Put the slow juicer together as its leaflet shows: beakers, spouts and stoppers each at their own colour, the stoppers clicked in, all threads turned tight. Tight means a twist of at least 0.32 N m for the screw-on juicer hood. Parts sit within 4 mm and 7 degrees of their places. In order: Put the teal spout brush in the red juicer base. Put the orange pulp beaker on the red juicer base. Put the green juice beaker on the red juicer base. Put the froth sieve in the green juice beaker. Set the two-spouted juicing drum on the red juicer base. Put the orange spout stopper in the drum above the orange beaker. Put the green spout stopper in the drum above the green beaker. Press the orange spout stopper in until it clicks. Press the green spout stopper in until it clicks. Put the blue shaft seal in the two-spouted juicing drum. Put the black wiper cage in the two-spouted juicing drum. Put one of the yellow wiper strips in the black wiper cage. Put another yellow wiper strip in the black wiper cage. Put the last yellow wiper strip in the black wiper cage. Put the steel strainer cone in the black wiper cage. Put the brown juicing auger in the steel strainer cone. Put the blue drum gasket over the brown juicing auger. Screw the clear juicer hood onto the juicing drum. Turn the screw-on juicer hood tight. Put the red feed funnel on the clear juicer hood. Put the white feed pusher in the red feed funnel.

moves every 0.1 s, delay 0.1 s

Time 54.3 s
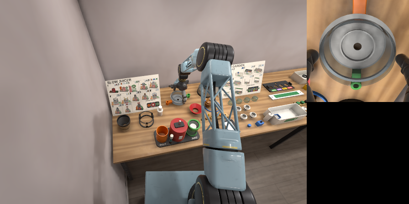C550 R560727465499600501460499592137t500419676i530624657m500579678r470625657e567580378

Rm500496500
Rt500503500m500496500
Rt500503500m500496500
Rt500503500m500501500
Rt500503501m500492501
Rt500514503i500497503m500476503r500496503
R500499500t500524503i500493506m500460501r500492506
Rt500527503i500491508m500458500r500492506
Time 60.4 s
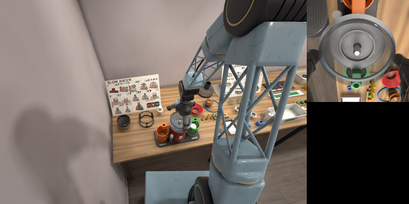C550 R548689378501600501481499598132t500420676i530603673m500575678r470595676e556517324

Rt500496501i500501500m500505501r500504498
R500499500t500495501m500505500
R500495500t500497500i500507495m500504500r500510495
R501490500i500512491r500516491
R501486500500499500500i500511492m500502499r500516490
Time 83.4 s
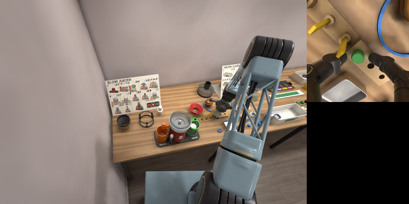C550 R633734419502600504551495586038t500468676i530625657m500530678r470624657e603567363

R503500504
R502500503
R501500502
R501500502
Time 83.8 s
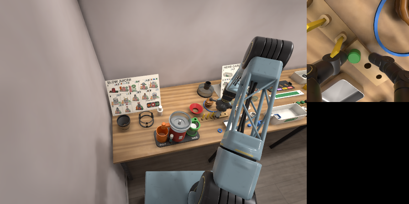C550 R634734421502600504551495586038t500468676i530625657m500530678r470624657e603567363

hold
R501500501
hold
Rt500501500
Rm500497500
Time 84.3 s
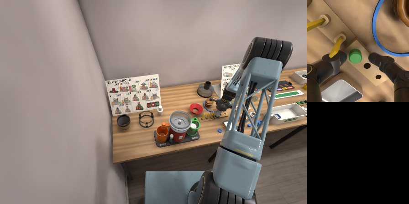C550 R635734421502600504551495586038t500468676i530625657m500530678r470624657e603568363

R499499498t500501500m500494500
R498499497500501500500t500501500
R498499498t500499500m500494500
Rt500499500m500494500
Rt500501499m500498499
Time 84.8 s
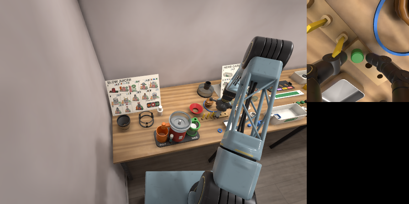C550 R634734421502600504552495585031t500468676i530625657m500523678r470624657e603567363

Rt500506499i500498501m500495498r500498502
Rt500501500i500500499m500498500r500500499
Rt500504500i500501499r500500499
Rt500504501r500501499
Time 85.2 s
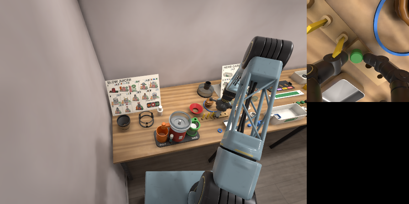C550 R634734420502600504552495585025t500471675i530623658m500519678r470623658e603567363

hold
Rt500501499i500499501m500496498r500500501
Rt500504498i500494506m500490496r500494505
Rt500507497i500493506m500485495r500493506
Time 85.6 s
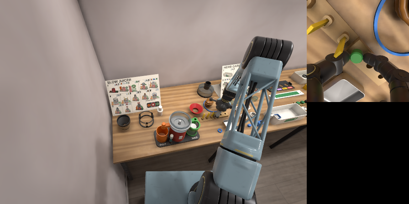C550 R634734420502600504552495585022t500473676i530625657m500518678r470625657e603567363

Rt500508497i500493506m500487495r500493506
Rt500510497i500492506m500488496r500492506
Ri500492506r500492506
Ri500492506r500492506
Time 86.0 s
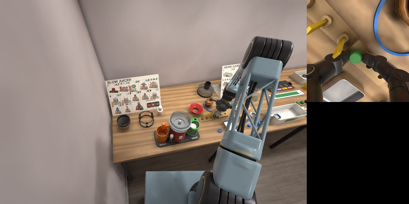C550 R634734420502600504552495585020t500472676i530615665m500516677r470615665e603567363

Ri500492505r500492505
Ri500492505r500492505
R500500500499500501500i500493504r500493504
R500500501497500502500i500493504r500493504
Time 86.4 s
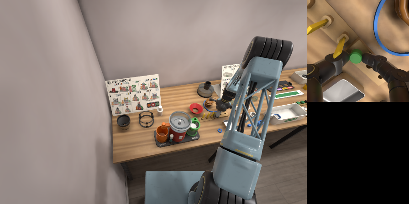C550 R634734420502600504552496585020t500473676i530606671m500516677r470606671e603567363

R501500502496500502500
R501499502495500502500i500495502r500496502
R501500502495500502500
R501500502496500502500i500497501m500487495r500498501
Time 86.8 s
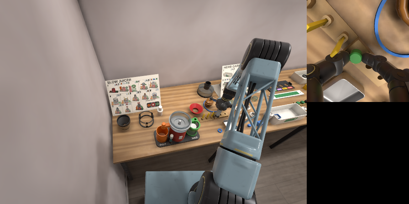C550 R634734421499600497552503585018t500474675i530599675m500516677r470599675e603570365

R501500501496500503500i500496502r500497501
R501500501496500503500
R501500502497500501500
Ri500499500r500498501
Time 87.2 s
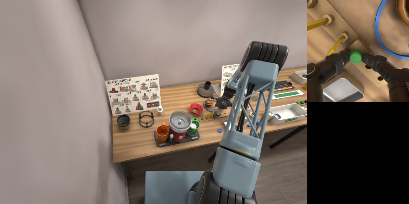C550 R635734422495600492552510585018t500474675i530595676m500516677r470596676e604573366

hold
hold
R500496499501500500500
R499491499502500500500
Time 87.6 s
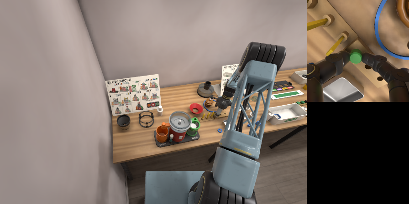C550 R635734422496599491552510585018t500474675i530594676m500516677r470595677e604573366

R499488499502500499500
R500487499502500499500
R500488500
R500488500
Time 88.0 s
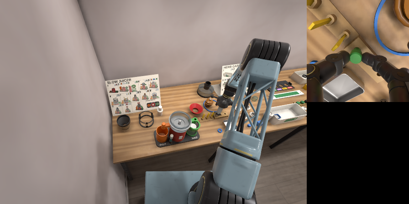C550 R635729421497600494552507585018t500474675i530594676m500516677r470595677e603568363

hold
R499498500
hold
hold
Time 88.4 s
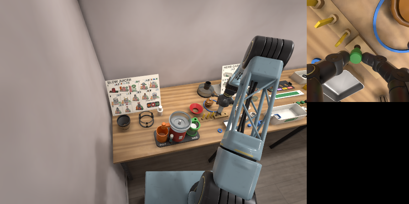C550 R634727421497600494552507585018t500474675i530594676m500516677r470595677e603566363

R500489499
R498478499
R494464496500499500500
R488456492500497500500
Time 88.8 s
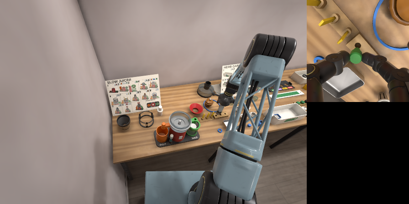C550 R634720421497600494552507585018t500474675i530594676m500516677r470595677e600560359

R480453488500494500500
R472454483499490500500
R465459479499488500500
R460464476499487501500
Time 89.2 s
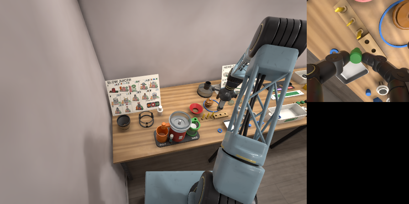C550 R624701415498600494542506591018t500474675i530594676m500516677r470595677e592542348

R457469473499486501500
R456473472499485501500
R453479472499486500500
R452484471499486500500
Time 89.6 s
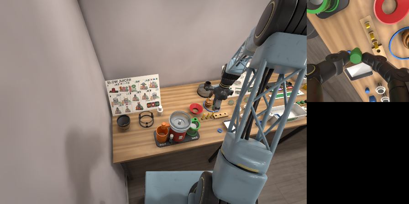C550 R606688403499600494522506597018t500474675i530594676m500516677r470595677e582528336

R450490470499486501500
R452495470499488501500
R457498473499490501500
R463500478499492500500
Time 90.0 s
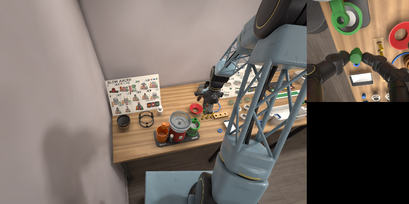C550 R585684390500600494503506600018t500474675i530594676m500516677r470595677e573520327

R475504485
R486507492499498501500
R495506497
R500503499
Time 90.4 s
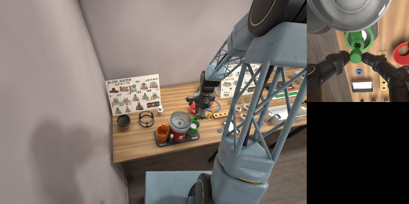C550 R576686384500600493496507600018t500474675i530594676m500516677r470595677e570519327

hold
hold
R499502501
R498504502500500499500
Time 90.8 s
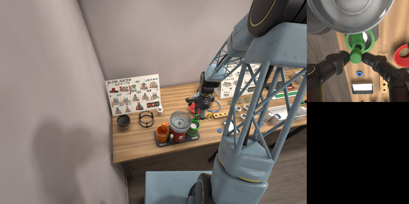C550 R576686384500600493496507600018t500474675i530594676m500516677r470595677e570520327

R498505502
R499506501500500499500
R500509500500500499500
R500511499500500499500
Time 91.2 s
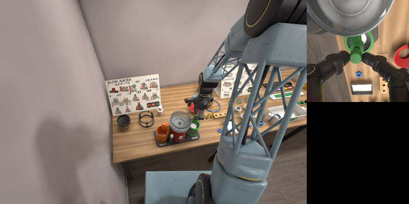C550 R575689385501600493496507600018t500474675i530594676m500516677r470595677e569521330

R500511500
R500508500
R500504500
hold
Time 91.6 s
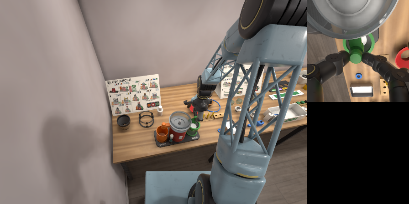C550 R575693385502600493497507600018t500474675i530594676m500516677r470595677e569523333

hold
Rt500506498m500490496
R500500500500501500500t500502500m500497499
Rt500499500m500501500
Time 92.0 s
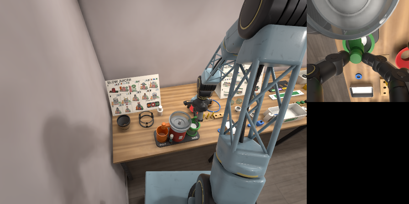C550 R575693385502600493497507600019t500474675i530594676m500516677r470595677e569523333

hold
Rt500499500
Rt500499500m500501500
Rt500497500m500503500
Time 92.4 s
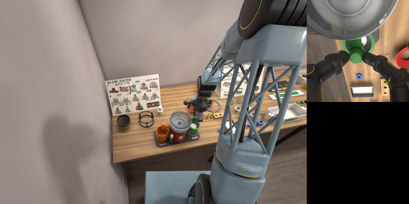C550 R575693385502600493497507600022t500472676i530594676m500518678r470595677e569523333

Rt500493500i500510495m500509500r500510495
Rt500494500i500517491m500510500r500517491
R500498500t500497500i500517491r500521487
R500490500i500516489r500519487
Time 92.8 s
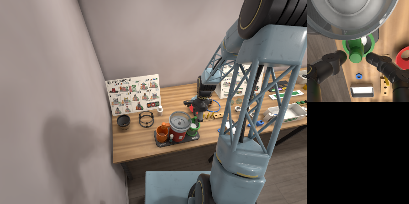C550 R575693385502600493497507600037t500467676i530609669m500527678r470610669e569523333

R500480499500499500500t500502500i500514490r500513490
R500471499t500503500i500511491r500508493
R500468500i500507494r500503497
R500479501r500505496
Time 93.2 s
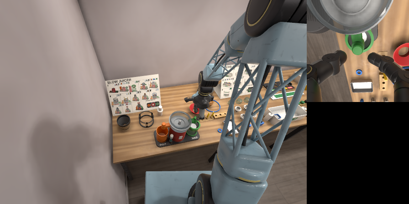C550 R575682385502600493496507600036t500469676i530621660m500528678r470620661e567517324

Ri500505496r500505496
Ri500505496r500505496
Rr500501499
Rt500499501i500503497m500501501
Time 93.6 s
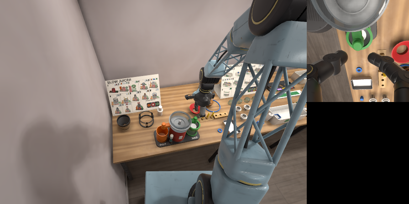C550 R575680385502600493496507600035t500470676i530624658m500528678r470624657e567517322

Rt500486503i500501499m500514503
Rt500454502i500498500m500540502r500498501
Rt500429491i500497502m500571491r500496503
Rt500430481i500495502m500567485r500495502
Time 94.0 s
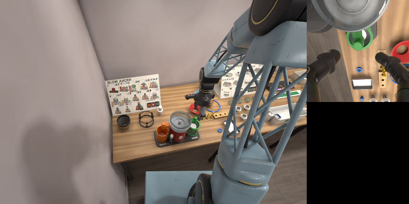C550 R575680385502600493496507600109t500433679i530622658m500566681r470622659e567517323

Rt500449478m500542485
Rt500471483m500527485
hold
Rt500496497
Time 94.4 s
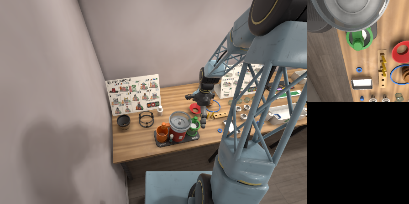C550 R575680385502600493496507600152t500384659i530618660m500616662r470618660e567517323

Rt500499498
R496500499500504499500t500511509i500485510m500485509r500485510
R488500497501513499500t500508507i500489507m500488507r500488507
R481499495502522499500t500505505i500493504m500492504r500492504
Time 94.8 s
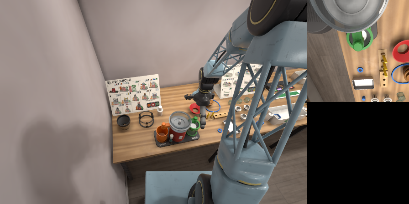C550 R573680384502600493505507600152t500389663i530609667m500609667r470609666e565516322

R480499494502526499500
R481500495502528499500
R482500496502528499500
R482500496501528499500m500501500r500501500
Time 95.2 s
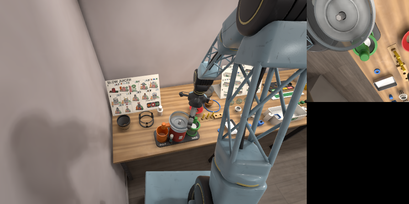C550 R564680382502600496546503589152t500389664i530609666m500608666r470608666e558515320

R483500496502528500500
R484500496502528500500
R484500495501527500500
R482501495501527500500
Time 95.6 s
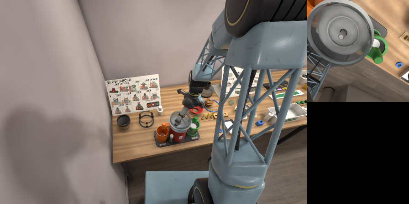C550 R557680380501600497579501562152t500389664i530609666m500609666r470609666e551514319

R480502496502528500500
R482504496502526500500
R485507496501522500500
R489508497501516500500
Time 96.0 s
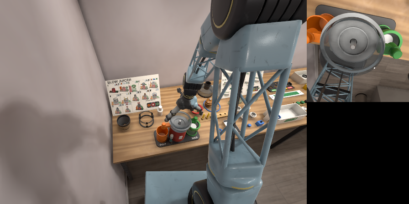C550 R550682378500600499596500527152t500389664i530609666m500609666r470609666e544514318

hold
hold
hold
hold
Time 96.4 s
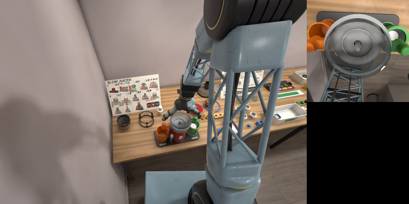C550 R548683378500600500598500521152t500389664i530609666m500609666r470609666e543515318

R500509500
R500518499
R500522499
R500519499
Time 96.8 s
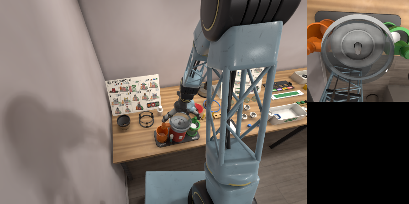C550 R548689378500600500598500521152t500389664i530609666m500609666r470609666e543518324

R500514499
R500510500
R500509499
R500511499
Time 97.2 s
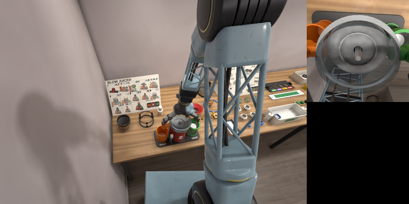C550 R548693378500600500598500521152t500388663i530609666m500611665r470609666e543520328

R500514500m500497501
R500517500m500496502
R500519499t500503502m500495503
R500522499t500504503m500494504
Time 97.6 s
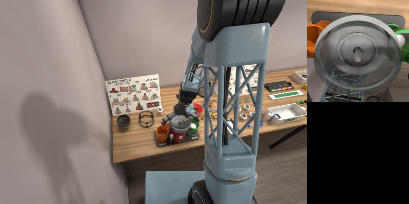C550 R548694378500600501598500521152t500386662i530609666m500611663r470609666e543521329

Rt500505504m500494505
R499522499t500506504m500493505
Rt500507505
Rm500492506
R500521499t500508506
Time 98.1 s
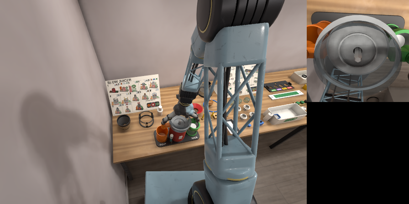C550 R548694379500600501598500521152t500386661i530609666m500611663r470609666e543521330

R500515500t500508507m500491507
R500507500t500509507e503503506
R500495500t500509507m500490507
R500483501m500490507
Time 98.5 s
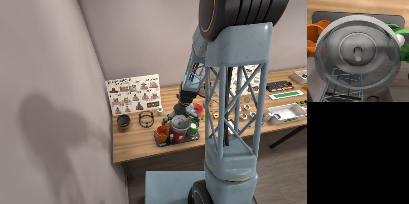C550 R548693378500600500598500521152t500390665i530609666m500608667r470609666e544519327

R499474501t500506504
R500473500t500498498m500502498
R501483500t500495496m500506496
Rm500507495
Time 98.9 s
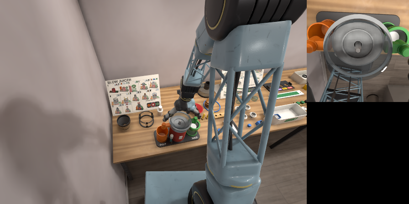C550 R548683378500600500598500521152t500393666i530609666m500604669r470609666e544515318

hold
hold
hold
Rt500502502i500502499m500498502r500502499
Rt500508506i500508496m500492506r500508496
